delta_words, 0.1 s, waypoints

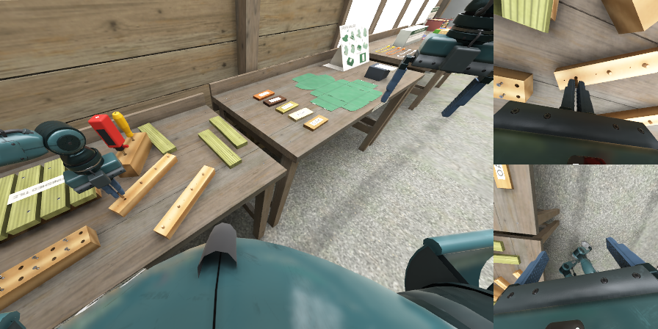R 392 183 364, -1 100 1, 84 1 -54, 110. L -396 428 280, 0 100 0, 73 0 68, 6. Base. Camera 500, 0 73 68, 100 0 0

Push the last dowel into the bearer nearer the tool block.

R left 1 L down 6 tipaway 0 close 6 B500500500
